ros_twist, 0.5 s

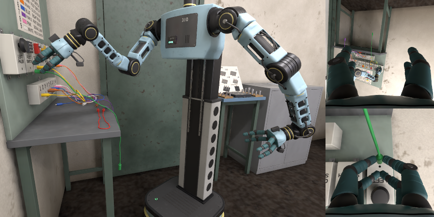R 671 -194 1080, 70 -32 -63, 42 91 0, 9, tips 18 -13 130, 19 12 130, -19 6 128, -19 -6 127. L 3 366 754, 64 -67 -39, 68 72 -12, 112, tips 19 66 131, 19 -66 131, -19 -66 131, -19 66 131. Base. Camera 844 626 1101, -69 -69 -24, -71 70 2

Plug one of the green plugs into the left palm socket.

right_twist: {linear: {x: 0.001, y: 0.000, z: 0.000}, angular: {x: 0.00, y: 0.00, z: 0.00}}
right_gripper: {position: 0.000}
right_thumb: {thumb_x: 0.000, thumb_y: 0.000, thumb_z: 0.000}
right_index: {index_x: 0.002, index_y: -0.001, index_z: -0.001}
right_middle: {middle_x: 0.000, middle_y: 0.000, middle_z: 0.000}
right_ring: {ring_x: 0.000, ring_y: 0.000, ring_z: 0.000}
left_twist: {linear: {x: 0.000, y: 0.000, z: 0.000}, angular: {x: 0.00, y: 0.00, z: 0.00}}
left_gripper: {position: 0.112}
left_thumb: {thumb_x: 0.000, thumb_y: 0.000, thumb_z: 0.000}
left_index: {index_x: 0.000, index_y: 0.000, index_z: 0.000}
left_middle: {middle_x: 0.000, middle_y: 0.000, middle_z: 0.000}
left_ring: {ring_x: 0.000, ring_y: 0.000, ring_z: 0.000}
cmd_vel: {linear: {x: 0.000, y: 0.000}, angular: {z: 0.000}}
